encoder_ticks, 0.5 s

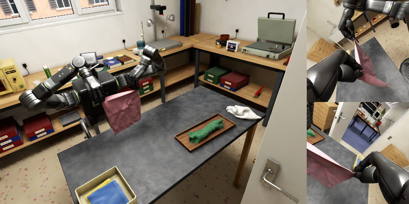R joints 138 34 -73 108 87 -102 75, 437 -89 319, 16 5 -99, 99 -1 16, 0, tips 15 43 125, 22 50 126, 7 51 127, -12 47 122, -27 49 109. L joints 126 40 -71 82 133 -90 -24, 438 119 319, -4 -11 -99, -9 99 -11, 0, tips 15 -40 125, 21 -53 126, 2 -49 126, -12 -47 122, -28 -49 109. Torso joints 180. Base. Camera 1303 -333 823, -70 47 -54, 59 80 -8
3614,2432,1214,3278,3043,893,2902,0,15,43,125,22,50,126,7,51,127,-12,47,122,-27,49,109,3484,2506,1240,2984,3563,1026,1776,0,15,-40,125,21,-53,126,2,-49,126,-12,-47,122,-28,-49,109,180,0,0,2048

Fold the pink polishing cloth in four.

3613,2432,1218,3276,3053,888,2904,0,20,78,105,18,29,115,5,37,119,-12,47,122,-27,49,109,3472,2446,1244,2893,3625,919,1625,0,20,-78,105,19,-29,115,5,-39,120,-12,-47,122,-28,-49,109,179,0,0,2048
